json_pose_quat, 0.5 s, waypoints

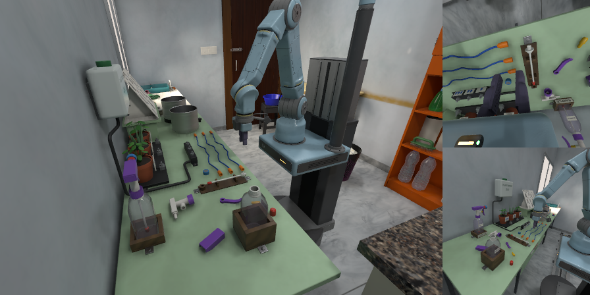R 388 142 160, 0 0 -100, 2 100 0, 24. Camera 720 839 523, -28 -85 -45, -94 34 -4
{"arm": {"position": [0.388, 0.142, 0.160], "rotation": [0.002, -0.008, -1.000, -0.001], "gripper": 0.024}}

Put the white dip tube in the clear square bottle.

{"arm": {"position": [0.382, 0.141, 0.123], "rotation": [0.001, -0.009, -1.000, -0.001]}}
